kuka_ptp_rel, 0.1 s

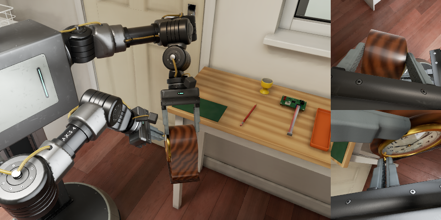R joints 82 -14 -84 96 -61 -33 -33, 409 270 882, 25 65 -72, 68 -64 -35, 4. L joints 83 66 -62 132 -74 -2 -67, 486 285 946, 43 -41 -80, -69 -73 0, 80. Torso joints 620. Camera 831 -210 1496, -50 60 -62, 77 64 0

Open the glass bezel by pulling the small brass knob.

R: GRIP(0.0)
L: GRIP(69.7)
